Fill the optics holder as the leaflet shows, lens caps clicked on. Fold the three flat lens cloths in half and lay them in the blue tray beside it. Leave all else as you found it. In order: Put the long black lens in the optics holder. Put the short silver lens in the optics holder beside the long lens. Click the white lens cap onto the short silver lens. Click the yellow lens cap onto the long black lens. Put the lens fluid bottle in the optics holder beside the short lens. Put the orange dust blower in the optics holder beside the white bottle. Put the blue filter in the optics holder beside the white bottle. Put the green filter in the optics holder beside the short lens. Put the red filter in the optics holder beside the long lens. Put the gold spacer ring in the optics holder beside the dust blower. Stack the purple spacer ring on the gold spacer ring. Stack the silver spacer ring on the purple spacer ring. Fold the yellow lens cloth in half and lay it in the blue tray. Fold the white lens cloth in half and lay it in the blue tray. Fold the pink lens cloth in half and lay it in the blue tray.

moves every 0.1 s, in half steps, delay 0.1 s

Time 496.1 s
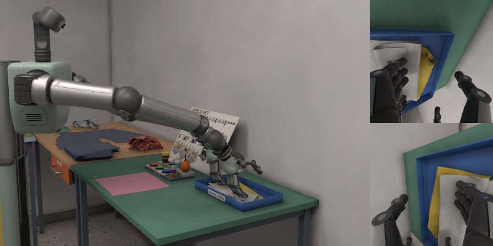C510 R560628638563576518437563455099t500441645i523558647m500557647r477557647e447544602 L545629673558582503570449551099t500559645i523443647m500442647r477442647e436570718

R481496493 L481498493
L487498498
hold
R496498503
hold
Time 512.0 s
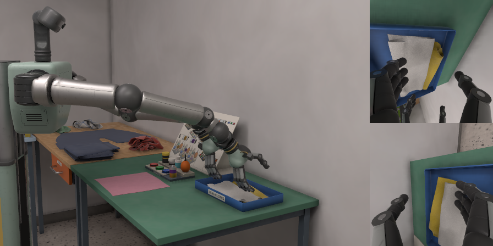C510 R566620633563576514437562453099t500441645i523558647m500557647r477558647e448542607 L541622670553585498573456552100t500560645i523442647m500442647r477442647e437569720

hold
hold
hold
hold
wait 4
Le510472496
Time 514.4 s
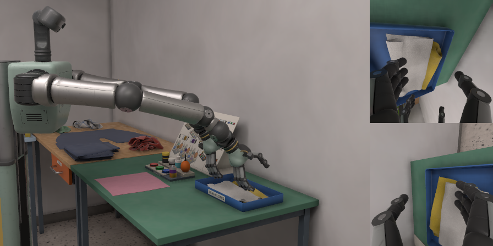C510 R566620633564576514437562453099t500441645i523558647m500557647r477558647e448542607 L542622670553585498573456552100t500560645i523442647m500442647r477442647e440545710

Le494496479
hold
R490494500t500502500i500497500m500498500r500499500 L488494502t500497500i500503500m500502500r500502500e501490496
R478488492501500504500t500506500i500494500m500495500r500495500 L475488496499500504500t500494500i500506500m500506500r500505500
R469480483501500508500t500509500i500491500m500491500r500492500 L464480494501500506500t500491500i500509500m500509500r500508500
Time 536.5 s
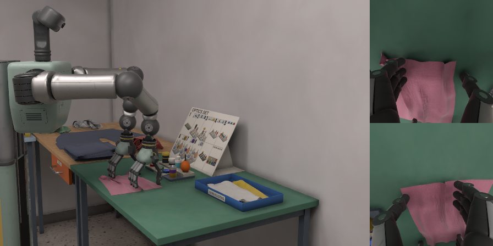C510 R458638670492600496414491451092t500444645i523554647m500554647r477554646e448533610 L431640709492600496586509550109t500566644i523439646m500439647r477439647e434534778

R500508500 L511500506t500497501
R500504500 L512500508
R502504502 L512500508
R507504505t500499499e502498512 L514500508
R511504506 L514500508
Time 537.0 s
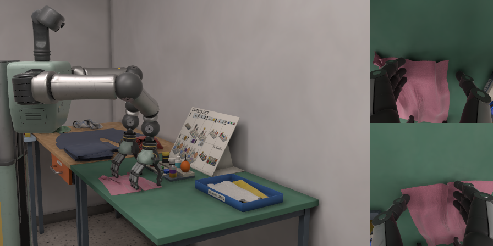C510 R459639671493600496414492450089t500446645i523554647m500554647r477554646e448533611 L434640711493600496586508550105t500561645i523439646m500439647r477439647e433533779

R515504507t500496499 L512500508t500501500
R516504509t500493499 L511500506
R516502509t500491500 L513500506t500502500
R516502511t500490500 L513500506
R516502509t500491500 L509500507
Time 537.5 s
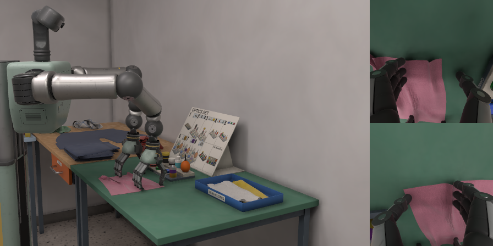C510 R463640673493600496414492450088t500448645i523554647m500554647r477554646e449533614 L438640713493600496586508550105t500562645i523439646m500439647r477439647e432533780

R515504507t500491499 L507500507
R513504506t500491499 L507500505t500501499
R511504506 L507500503
R507502505 L506500501
R505502503t500492499 L502500502
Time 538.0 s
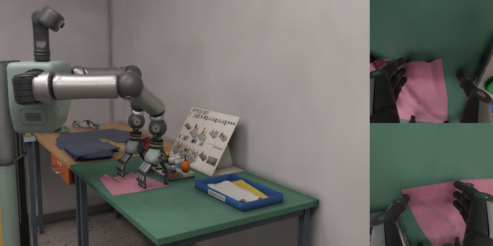C510 R467640675493600496414492450092t500444645i523554647m500554647r477554646e449533617 L440640715493600496586509550106t500563645i523439646m500439647r477439647e432533781

R502502502
hold
Lt500500501
Rt500496500
Rt500501500i500499500m500499500r500498500 L500498498t500498500i500502500m500501499
R500496500t500507500i500496499m500496499r500494500 L500492498t500494500i500506500m500504500r500504499e502488498
R500490500t500511500i500492499m500492499r500491500 L500486498t500491500i500509500m500508500r500507499
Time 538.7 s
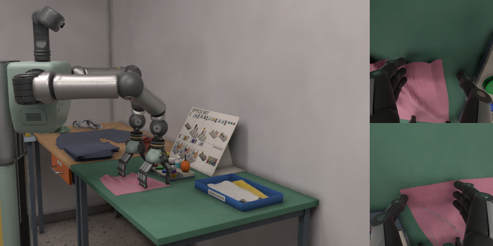C510 R467640676493600496414492450094t500442645i523554647m500553647r477553646e449533617 L441640715493600496586509550104t500562645i523440646m500440646r477439647e432532781

R498484498t500513500i500490500m500490500r500489500 L498484498t500490500i500511500m500510500r500509499
R496482499t500510500i500489500m500489500r500489500 L496484499t500492500i500511500m500511500r500510500
R493490497t500507500i500489500m500489500r500489500 Lt500494500i500511500m500511500r500511500
R493496495t500506500i500489500m500489500r500489500 L495496497t500494500i500511500m500511500r500511500
R493500495t500507500i500489500m500489500r500488500 Lt500493500i500511500m500511500r500511500
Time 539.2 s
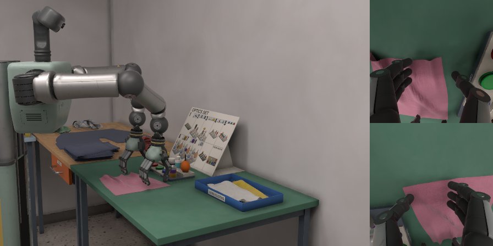C510 R467637675492600496414491450065t500455645i523538646m500538646r477538646e449531616 L440636715493600496586509550079t500551645i523456646m500455647r477454646e431530781

R493498495t500508500i500488500m500488500r500488500 L495500497498500502500t500492500i500512500m500512500r500512500
R491498495502500498500t500510500i500488500m500488500r500489500 L495500497t500491500i500512500m500512500r500512500
R491498495t500511500i500495500m500495500r500495500 L495500495t500491500i500512500m500512500r500512500
R491500495t500512500i500496500m500496500r500496500 L493500495t500490500i500510500m500511500r500512500
R489500494t500505500i500500501m500499500r500499500 L493498495500500502500t500490500i500505500m500505500r500505500
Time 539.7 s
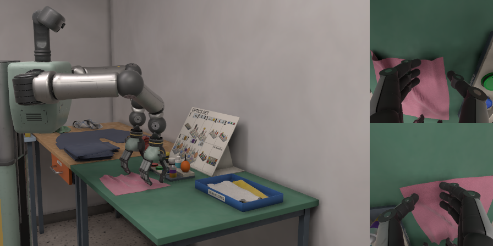C510 R465637674493600496413492450039t500467645i523524646m500524646r477523646e449531614 L440637714491599495586510549050t500540645i523474646m500472647r477471646e431530781

R489498494500500498500t500504499i500496500m500495500r500496500 L493498495498500502500t500489500i500503500m500505500r500504500
R489498494t500501500i500499500m500499500r500499500 L495500495498500502500t500488500r500503500
R489498494502500498500t500504500i500498500m500499500 L493500495t500497499i500502500r500502500
R489500494t500504500 L493498495t500492498i500506499m500506499r500507499
R489500494t500501500i500499500m500499500 L493498495498500502500t500497500i500501500m500501500r500501500
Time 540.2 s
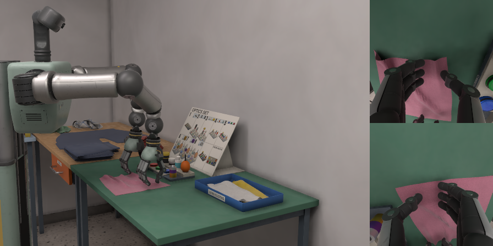C510 R463637673495600497413494450030t500473645i523522647m500521646r477521646e448531611 L438637713490599494586512549031t500528645i523479646m500479647r477478646e432531781

R487498494t500508498i500495499m500495499r500496499 L495500495t500497500i500501500m500501500
R487498494502500498500t500501500i500500499m500501500r500501500 L495500495t500490498i500503499m500503499r500504499
R486498492t500502500i500499500m500499500r500499500 L493498495498500502500t500499500i500498500m500498500r500499500
R486500492t500499501i500502500m500502500r500502500 L493498495i500497501
R489498494 L495500497t500503501r500497501
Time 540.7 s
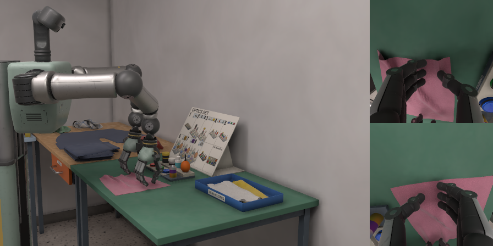C510 R460637671496600498413495450025t500477644i523520646m500520646r477520646e448531609 L437637712488599493586515549022t500521644i523481646m500481646r477481646e432531781

R489498494502500498500i500501500r500501500 L495500497
R489498494 L495498497
R487500494 L495498495500500502500
R489500494 L495500497
R489498494500500498500 L498504498
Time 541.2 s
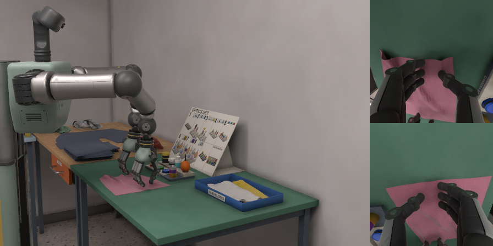C510 R457637670497600498413496450027t500477645i523521646m500521646r477521646e448531606 L436637711487599493586515549026t500523645i523478647m500479646r477479647e432532781

R491498495 L498508500
R491498495 L498508498
R491500495502500500500 L498508498
R491500495 L498508498
R491498495 L498506498
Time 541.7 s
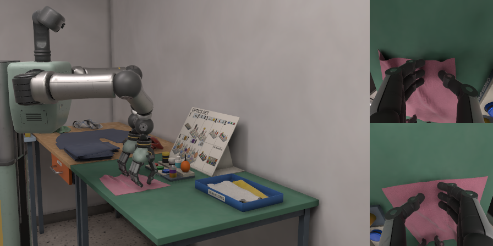C510 R455637669498600499413497450027t500477645i523521646m500521646r477521646e448531604 L436639711486599493586515549026t500523645i523478647m500479646r477479647e432533780

R491498497500500498500 L498504500
R493498497
Lt500501501
hold
hold
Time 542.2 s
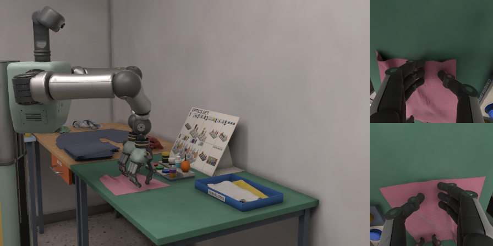C510 R454637668498600499413498450027t500477645i523521646m500521646r477521646e448531604 L436640711487599493586515549025t500522644i523478647m500479646r477479647e432533780

L498504500t500502501
L502504502
L505504503
L507502507t500504502
L510502508t500506502
L512502508
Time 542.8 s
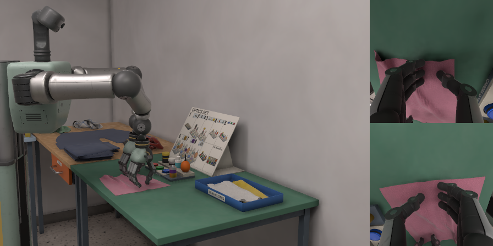C510 R454637668498600499413498450027t500477645i523521646m500521646r477521646e448531604 L438640712487599493586515549023t500519644i523478647m500479646r477479647e432534781

L512502510t500508503
L512502510t500509503
L514502512t500510503
L515502514t500511503
L515502514500500500500t500511503
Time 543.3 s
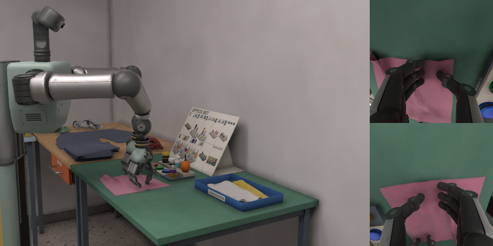C510 R454637668498600499413498450027t500477645i523521646m500521646r477521646e448531604 L441640714487599492586515549023t500519644i523478647m500479646r477479647e431533782

L514504512t500512503
L514504512
L515504514t500513503
L515504514t500514503
L514504512
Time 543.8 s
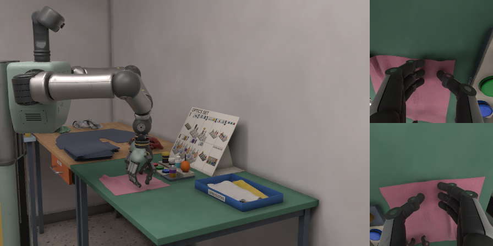C510 R454637668498600499413498450027t500477645i523521646m500521646r477521646e448531604 L444640717487599492586516549024t500520644i523478647m500479646r477479647e431533783

L514504512t500515502
L512504512
L510504512t500514502
L510504510t500513502
L510504510
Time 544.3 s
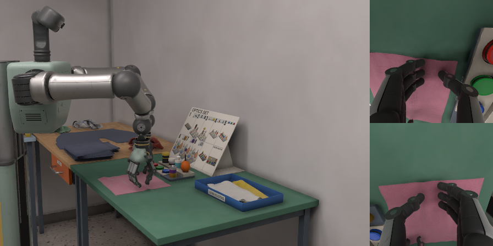C510 R454637668498600499413498450027t500477645i523521646m500521646r477521646e448531604 L447640719487599492586515549027t500524644i523478647m500479646r477479647e430533783

L508506509
Lt500511503
hold
hold
L499500504
L496494503t500511503
